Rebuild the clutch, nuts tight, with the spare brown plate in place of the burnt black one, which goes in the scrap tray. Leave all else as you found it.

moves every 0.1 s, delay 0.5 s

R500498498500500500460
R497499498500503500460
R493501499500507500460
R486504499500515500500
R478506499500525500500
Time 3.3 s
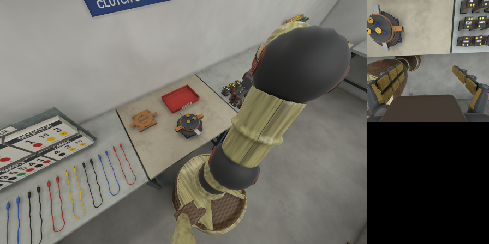C558 R586645377500600500583500556132e543534291

R469509498500534500460
R463512498500541500460
R460513498501545500460
R459514499501547500460
R460514499500547501460
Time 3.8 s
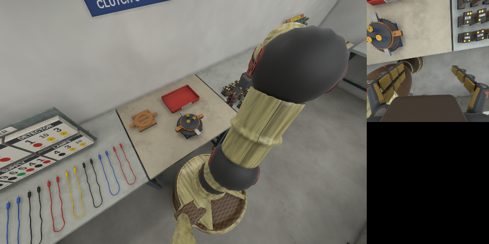C558 R580647377500600500594500535122e541534291

R460514499500547501460
R460514499501547501460
R459514498501547501465
R459513498500547501500
R459513498500547501500
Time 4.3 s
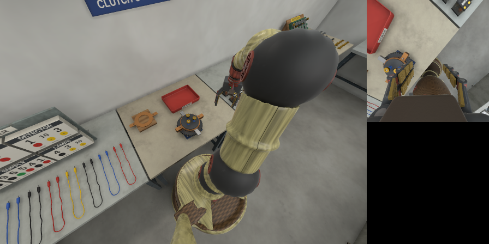C558 R560655377501600500590499456077e537534290

R459514499501547500500
R459514499501547500500
R459514499500547501500
R460513499500547501500
R463512500501543501500
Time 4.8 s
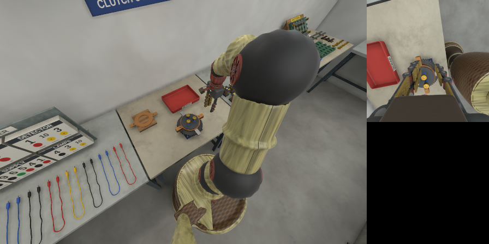C558 R538663377501600500524499403033e533535291

R468511500501537501500
R476508499501528501500
R485504499501519501500
R493501499500510501500
R498499499500504501500
